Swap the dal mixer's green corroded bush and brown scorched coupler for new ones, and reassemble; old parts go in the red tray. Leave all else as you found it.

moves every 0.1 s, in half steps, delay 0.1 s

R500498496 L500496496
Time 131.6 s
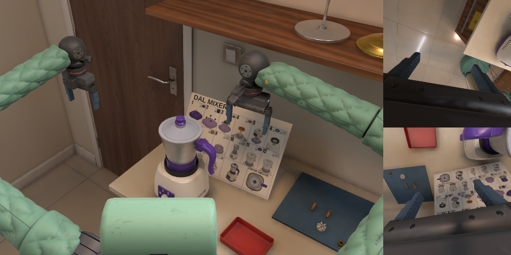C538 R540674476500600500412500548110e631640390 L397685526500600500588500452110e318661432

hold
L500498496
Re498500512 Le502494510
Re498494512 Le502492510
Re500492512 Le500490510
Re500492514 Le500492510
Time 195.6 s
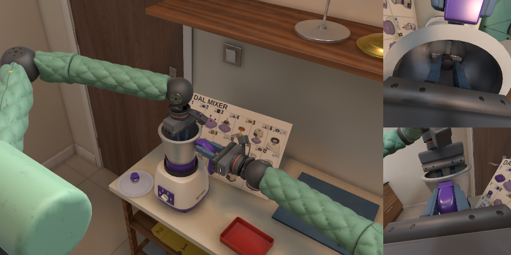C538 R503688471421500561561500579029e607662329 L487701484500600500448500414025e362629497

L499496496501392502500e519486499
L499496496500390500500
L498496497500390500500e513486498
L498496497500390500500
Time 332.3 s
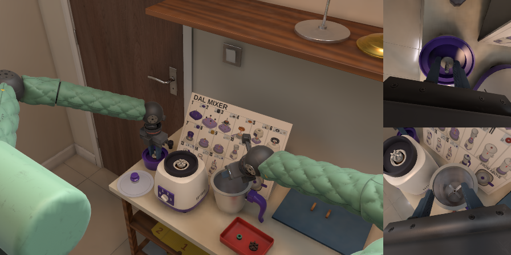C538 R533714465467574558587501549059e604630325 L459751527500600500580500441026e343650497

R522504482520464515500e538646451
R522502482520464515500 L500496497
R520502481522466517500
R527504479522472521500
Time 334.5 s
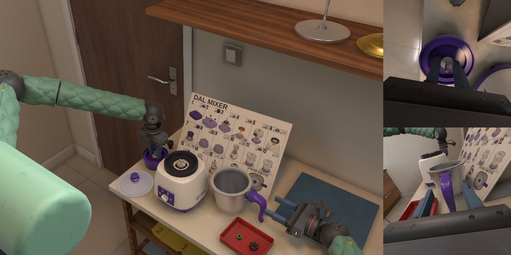C538 R562734449421504561561500579059e606705291 L459751527500600500580500441026e343650497

hold
L499494498
L499482498
L499468498e511488502
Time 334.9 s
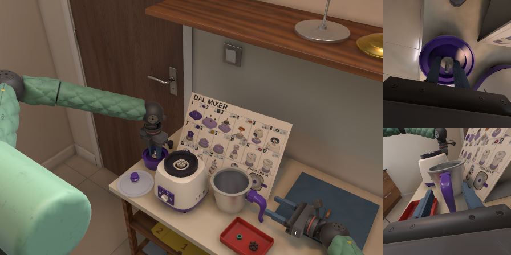C538 R562734449421504561561500579059e606705291 L459751527500600500580500441026e343650497

L499442496e507478500
L503416493e503474498
L508398487e506472498
L511396477e510466497
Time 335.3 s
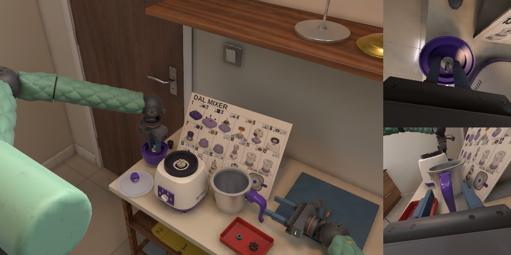C538 R562734449421504561561500579059e606705291 L459738526500600500580500441026e341645495

L521394468e516460498
L527398456
L535406446
L539418438
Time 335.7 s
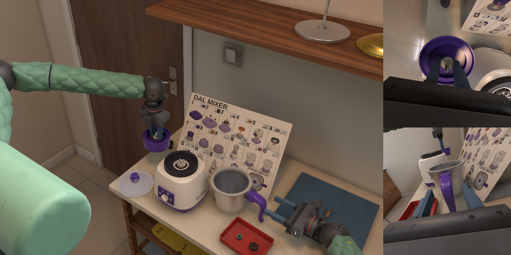C538 R562734449421504561561500579059e606705291 L464717519500600500580500441026e342637494

R499498498 L546424430e548462505
L547436425e553462506
L552446418e559466507
L555458412e565470508
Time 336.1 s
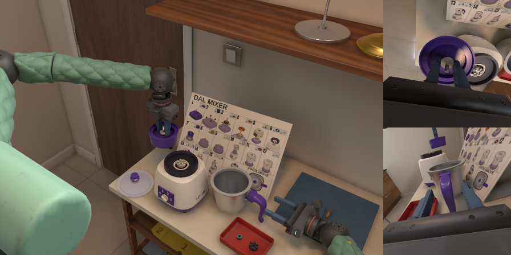C538 R562734449421504561561500579059e606705291 L474702505500600500580500441026e349629495

L553474413e572476508
L551490420e570482509
L540508435
L524518458
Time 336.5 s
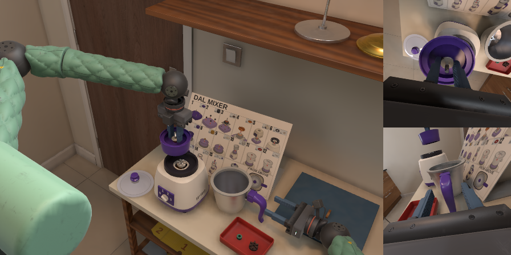C538 R562734449421504561561500579059e606705291 L486699486500600500580501441026e361624496

L509518479
L501510494
hold
hold
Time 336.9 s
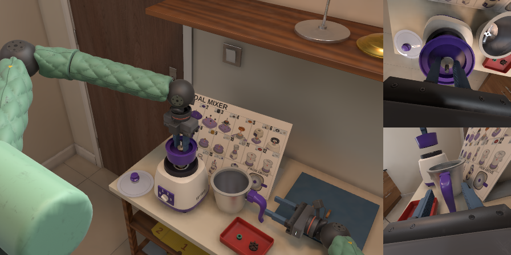C538 R562735449421504561561500579059e606705291 L488702483500600500580500441026e363625496

hold
hold
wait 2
L496498498
hold
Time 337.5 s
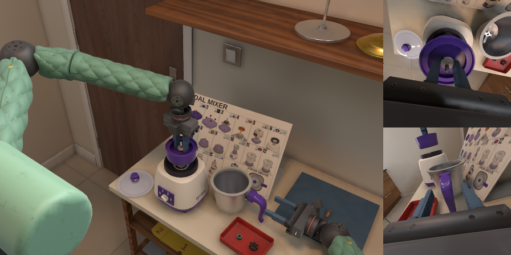C538 R562735449421504561561500579059e606705291 L487702483500600500580500441026e363625496

L497498500
hold
hold
L496508498
L494520499
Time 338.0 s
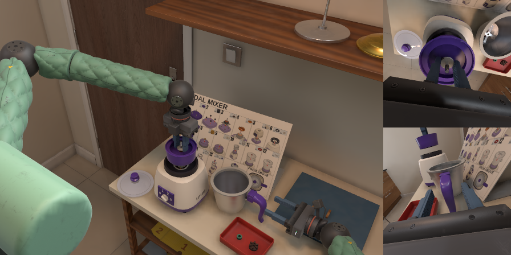C538 R562734449421504561561500579059e606705291 L487703484500600500580500441026e363625496

L494524499
L497520500
L497516500
L499512498e517504503
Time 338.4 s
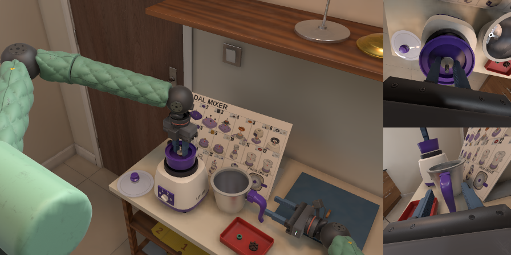C538 R562735449421504561561500579059e606705291 L487709484500600500580500441026e363628497

L499508498
L499504498
hold
hold
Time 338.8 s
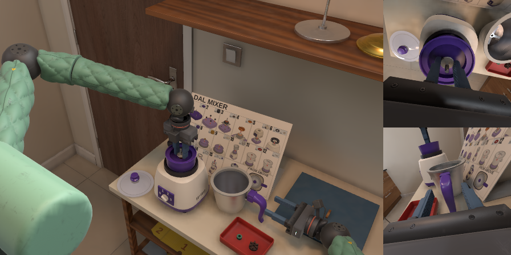C538 R562734449421504561561500579059e606705291 L487711484500600500580500441026e364628497

hold
L497502500
L497508500
L497510500
L499506498
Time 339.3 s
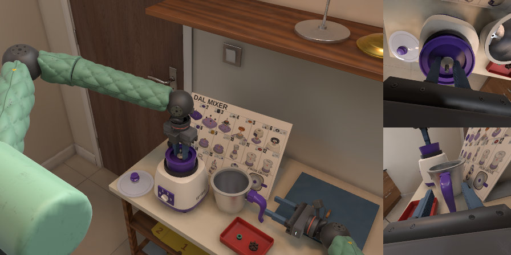C538 R562734449421504561561500579059e606705291 L487712484500600500580500441026e364629497

hold
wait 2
L497500500500500500516
hold
hold
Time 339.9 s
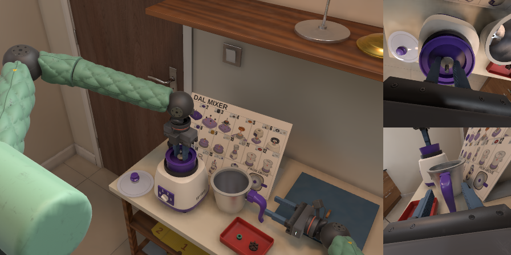C538 R562734449421504561561500579059e606705291 L487713484500600500580500441030e364629498

hold
hold
hold
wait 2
R488496504 L499486498
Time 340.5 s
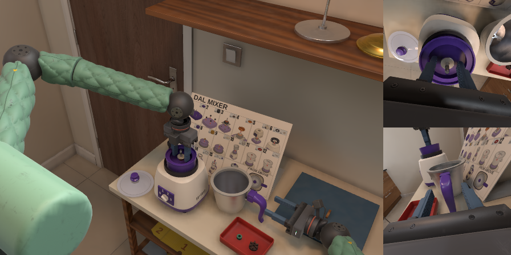C538 R562734449421504561561500579059e606705291 L487713484500600500580500441042e364629498

R477496509 L497472500
R464496518 L497452500
R455498527e496512542 L496440501502498499500e504480495
R455498530e495510545 L493444510502496499500e499480496
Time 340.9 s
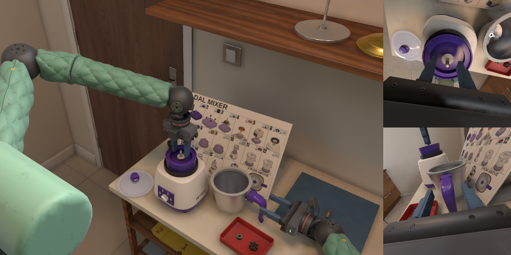C538 R556734453421504561561500579059e605706295 L487705484500600500581500441042e363626496

R463498527e493512542 L486464525500492500500e495494496
R466498524e493514539 L477492551500484500500e487510502
R469500522e494512536 L467514575500476500500e480522502
R477498516 L461530587500468500500e478526503
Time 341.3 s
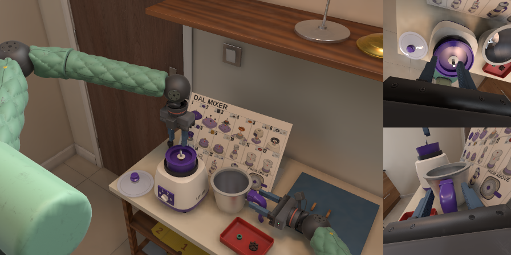C538 R549735458421504561561500579059e605708300 L483702494500600500587500450042e357626496

R486498508502500499460 L462540588500464500500e486528505
R494496502502500499460 L466544586500460500500
R499496498500500500460 L467548585502456499500
R500496497500500500460 L470552583502456499500
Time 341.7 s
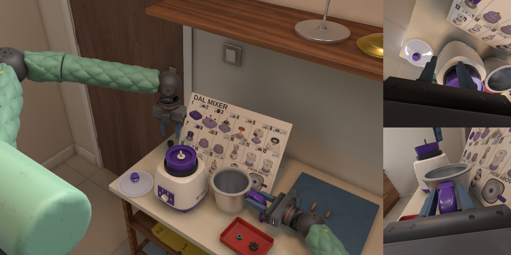C538 R547735460421504561561500579029e605708302 L475713515500600500598500481042e352632496

L472554584500454500500e511528509
L476556583501454502500e520526510
L479558581503456500500e525526511
L484562578502458499500e532534514
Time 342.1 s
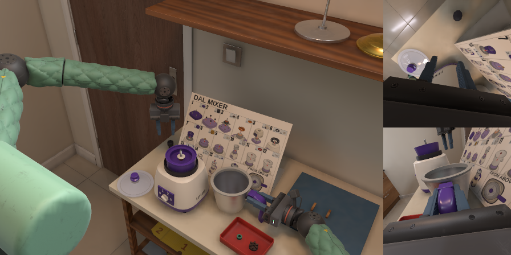C538 R547735460421504561561500579029e605708302 L470725531500600500599500510042e351637497

L489564577502460499500e540534515
L498566570500466500500e550532516
L507566561503470500500
L516556543503478500500
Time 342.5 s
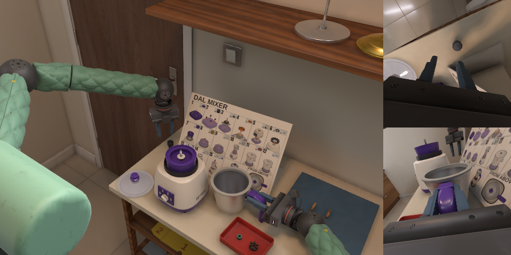C538 R547735460421504561561500579029e605708302 L470739547500600500593500536042e358643500

L519538523502486499500
L516518508
L510506500500498500500
hold
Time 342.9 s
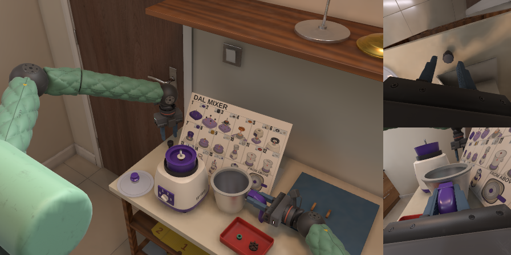C538 R547735460421504561561500579029e605708302 L473745551500600500591500542042e363646501

L500498497
hold
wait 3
R499496496 L500494497
R501494494 L502494496
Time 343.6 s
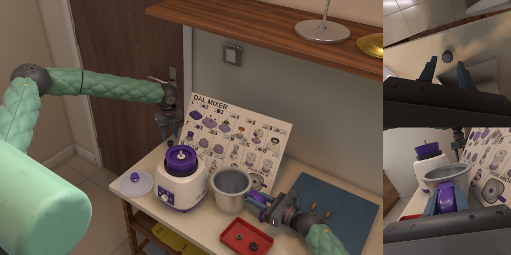C538 R547735460421504561561500579029e605708302 L473746550500600500591500542042e363647501

hold
hold
hold
L499506498
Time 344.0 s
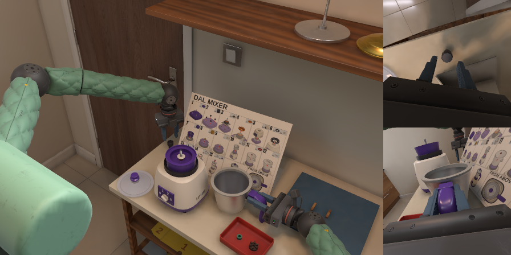C538 R547735459421505561561500579029e605707301 L473745550500600500591500542042e363647501

L499516498
L499520498
L499520498
L499518498e525514504
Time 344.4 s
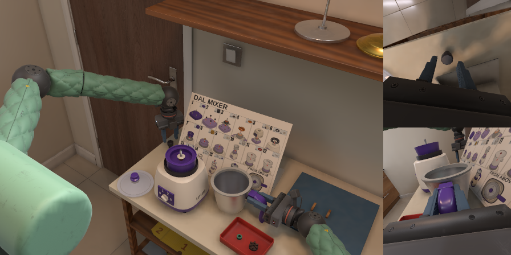C538 R547735459421505561561500579029e605707301 L473749550500600500591500542042e364649501

L498516497e528510505
L500510497e525514504
L500506497e522514504
L500502497
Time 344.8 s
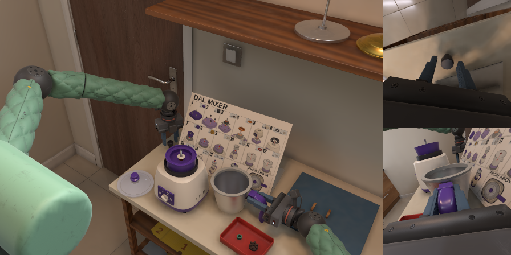C538 R547735459421505561561500579029e605707301 L473753551500600500591500542042e365650501

hold
hold
L498496497502500499460
L498496497502500499460
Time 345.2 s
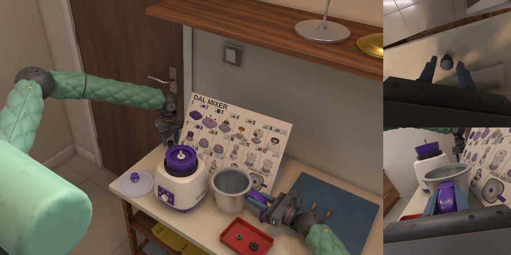C538 R547735459421505561561500579029e605707301 L473753551500600500591500542042e365649501

L499496498500500500460
hold
hold
hold
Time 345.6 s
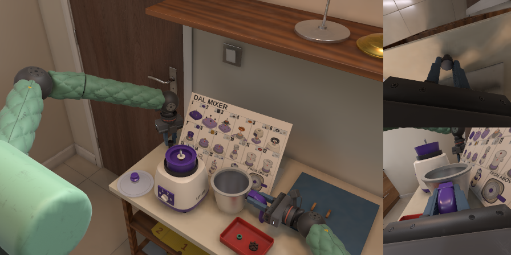C538 R547735459421505561561500579029e605707301 L473753551500600500591500542025e365650501

R499490498
R499484498
R500478497
R499474496
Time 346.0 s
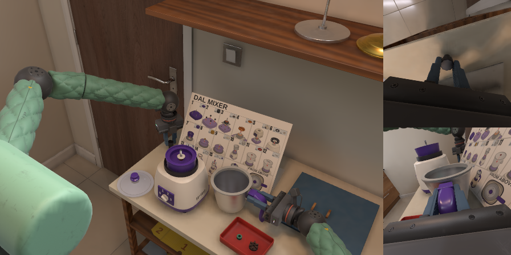C538 R547733459421505561561500579029e605706301 L473753551500600500591500542025e365650501

R499464498502500503500
R499456498
R499444498
R496430498e507476510 L499494496
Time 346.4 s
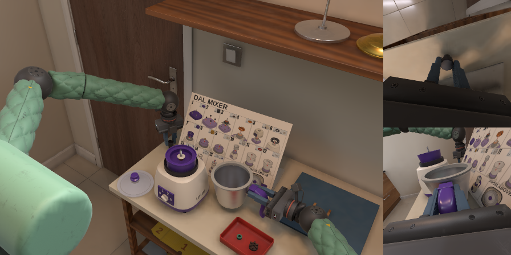C538 R547725459421504561561500579029e606703301 L473753551500600500591500542025e365650501

R494422499502500503500e508470511 L499484496
R494416499 L498470497
R492412499502500503500 L494442492500498500500
R487412499 L490420483501494502500e494470495
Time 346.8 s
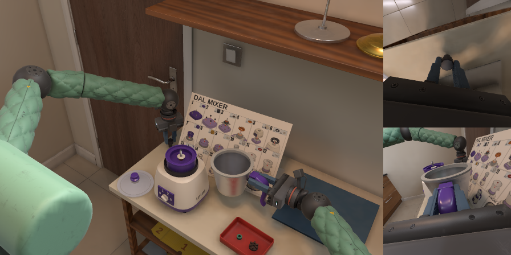C538 R546708460421504561561500579029e608694300 L473748550500600500591500542025e363647501

R483412500504500502500 L486402473500492500500e487460492
R481416501 L483398466500492500500
R476416505502500503500 L481396460500490500500
R470416506502500503500e504466529 L481398457498488501500
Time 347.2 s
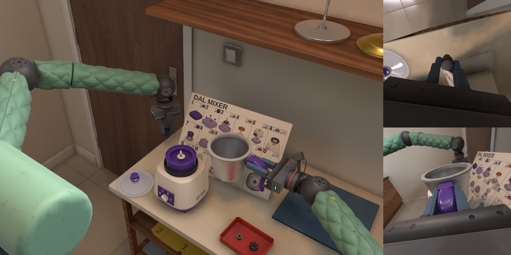C538 R542691460421503561561500579029e610687302 L469727544500600501588499548025e354638498

R464422508e502468533 L484398453498488501500e482464488
R457428509502500503500 L484400453498488501500e484462487
R451438510 L485400452500486500500e486466488
R443446513502500503500 L487398448500486500500e489468488
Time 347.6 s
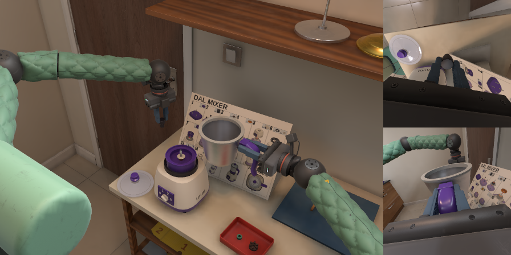C538 R531675464421502561561500579029e611679307 L466704533501600501582499558025e346630494

R436462514 L491402445500486500500e492468489
R432476514 L494404443498486501500e497468490
R427490515502500503500 L496402439498484501500e500468490
R430502515 L500406438500484500500e506466491
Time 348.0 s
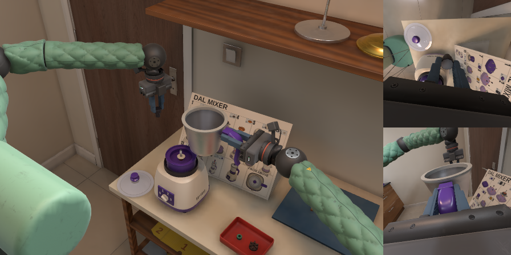C538 R519672467421501561561500579029e610676316 L464686523500600500576500565025e341623490

R434514515502498503500 L506408432500486500500e510462490
R442516512 L511410429500486500500e519460492
R454516508 L519416427498486501500e527460493
R466512504 L529422423498488501500e535460494
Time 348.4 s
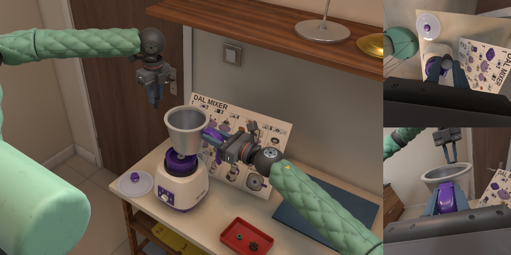C538 R506676471421500561561500579029e608679324 L466668509500600500569499573025e341614487

R480508502 L540436418500488500500e547458496
R490502500 L550450418500490500500e559458500
R496498498 L562470421500492500500e571464503
L569488428500492500500e581470506
